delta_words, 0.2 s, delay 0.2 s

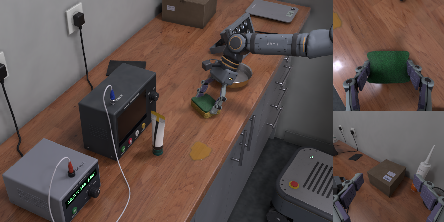R 349 613 1956, -94 27 -23, -23 1 97, 106. L 149 886 1188, -43 87 -24, -50 0 87, 77. Camera 910, 1 61 79, 100 -2 0

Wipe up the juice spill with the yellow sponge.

R left 1 L left 2 up 24 near 14 tipaway 0 close 1
